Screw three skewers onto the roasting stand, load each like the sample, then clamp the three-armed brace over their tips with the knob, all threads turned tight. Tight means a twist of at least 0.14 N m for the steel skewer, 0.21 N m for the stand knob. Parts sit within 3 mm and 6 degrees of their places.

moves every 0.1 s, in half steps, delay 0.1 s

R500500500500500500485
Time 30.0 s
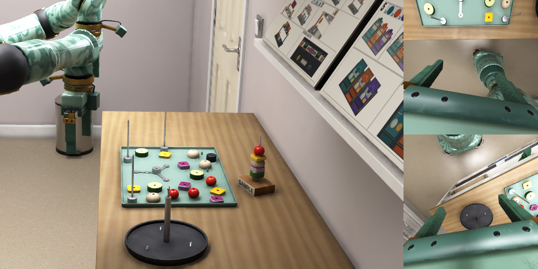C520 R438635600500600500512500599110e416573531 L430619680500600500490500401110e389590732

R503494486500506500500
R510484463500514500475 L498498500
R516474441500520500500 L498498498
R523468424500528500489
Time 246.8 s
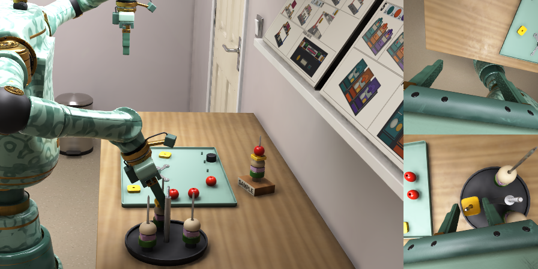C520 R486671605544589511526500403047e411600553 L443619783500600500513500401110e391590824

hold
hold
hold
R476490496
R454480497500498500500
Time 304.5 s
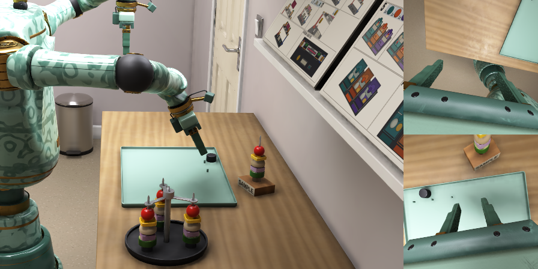C520 R510668686544589509520500402044e467594616 L443619783500600500513500401110e391590824

R520516597502504500500
R520516597500504498500
R520520595500504498500
R518524585502504498500
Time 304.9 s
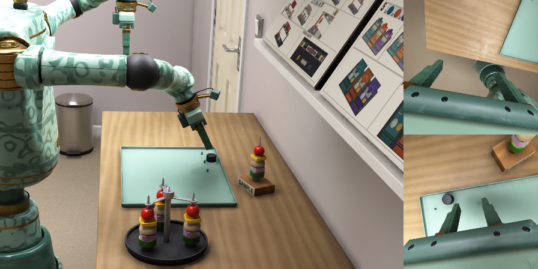C520 R515672708544589508517500402044e468600640 L443619783500600500513500401110e391590824

R515528571502504498500
R511532543
R507532518
R504520502
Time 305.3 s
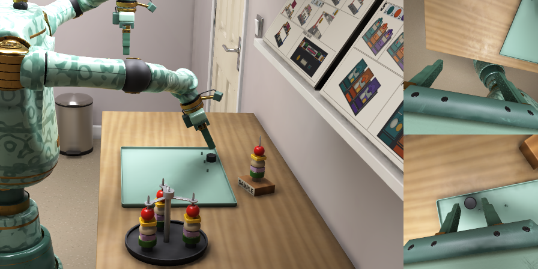C520 R518679724545589507515500401044e461608659 L443619783500600500513500401110e391590824

hold
R502500498500500500500
hold
hold
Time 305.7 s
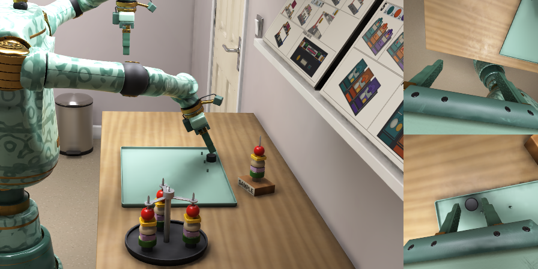C520 R518681724545589507515500401044e460610660 L443619783500600500513500401110e391590824

R502516500
R504534502
R502538502
R500532500
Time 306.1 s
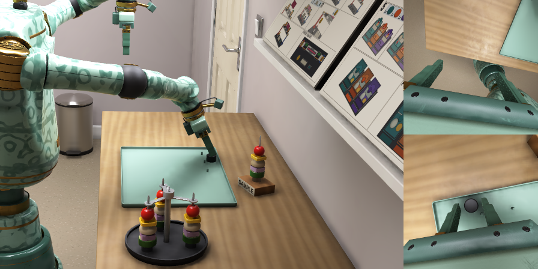C520 R519685725545589507515500401044e459613662 L443619783500600500514500401110e391590824

R498518498
hold
hold
hold
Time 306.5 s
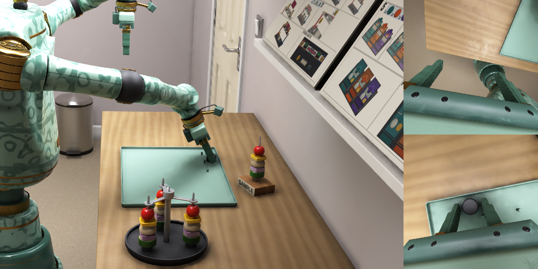C520 R519690725545589507515500401044e457616664 L443619783500600500513500401110e391590824

R500498500500500500460
R500498500500500500460
R500500500500500500461
hold
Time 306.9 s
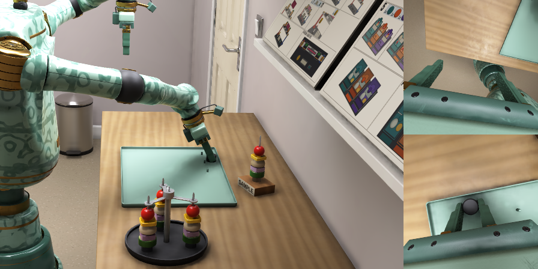C520 R519690725545589507515500401031e457616664 L443619783500600500513500401110e391590824

hold
hold
R497480488
R494460472
R488456443
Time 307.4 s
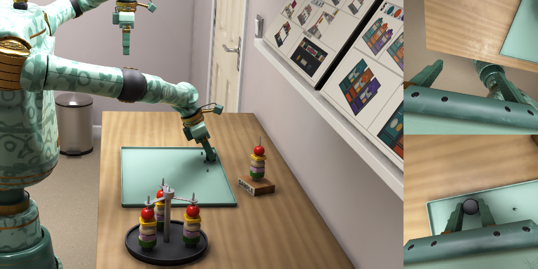C520 R519687723545589507515500401031e459615662 L443619783500600500513500401110e391590824

R482460415500500500500
R479466401
R479470399
R479470401498500502500
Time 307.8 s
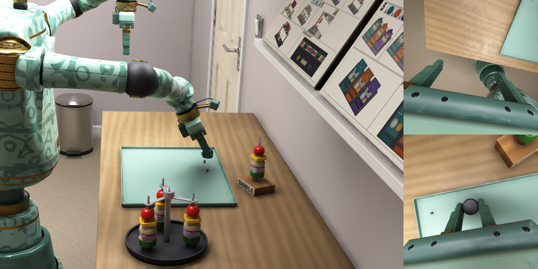C520 R515679705546589507515501401031e467604640 L443619783500600500513500401110e391590824

R479472401
R479472399
R479472401
R479470399498500500500
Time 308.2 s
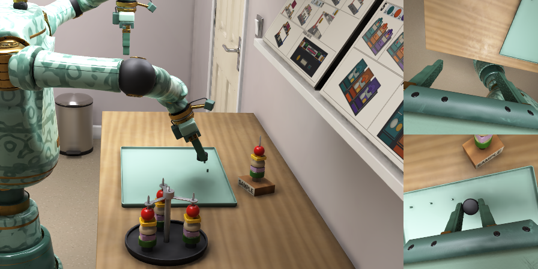C520 R510672681545589507515500401031e467596612 L443619783500600500513500401110e391590824

R479470399
R479472401e464472408
R479472401e456470409
R479470399
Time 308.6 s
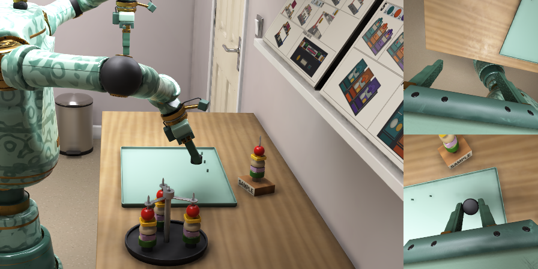C520 R506666662546589507515500401031e462591597 L443619783500600500514500401110e391590824

R479472399
R479472399
R477472399
R477472399
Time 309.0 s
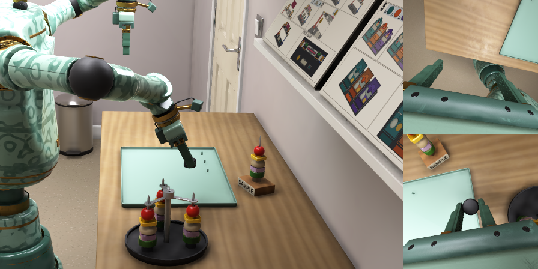C520 R501660640545589507515500401031e448588577 L443619783500600500513500401110e391590824

R479470399
R479472401
R477472401
R477472399
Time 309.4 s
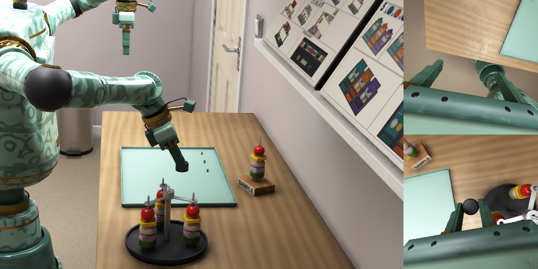C520 R496654618545589507515500401031e430590561 L443619783500600500513500401110e391590824

R477472401
R480476405
R482482415
R488498439
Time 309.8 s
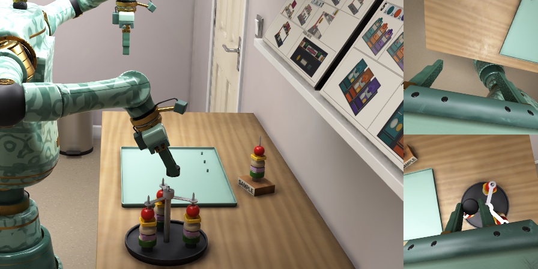C520 R492648597545589507515500401031e410596552 L443619783500600500513500401110e391590824

R492510464
R497510484
hold
hold
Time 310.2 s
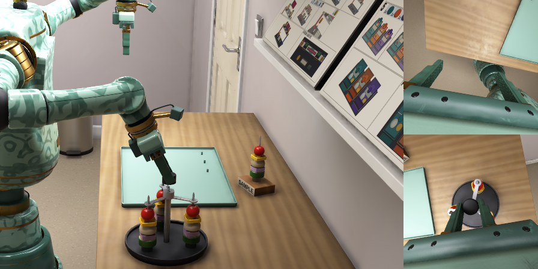C520 R491650591545589507515500401031e403599551 L443619783500600500513500401110e391590824

hold
R498502500
R500506500
R500510500
R500510500
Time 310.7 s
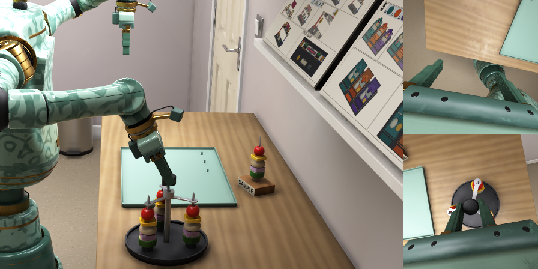C520 R491651591545589507515500401031e403599551 L443619783500600500513500401110e391590824

R500510500
R498510500
R498510500
R500512500
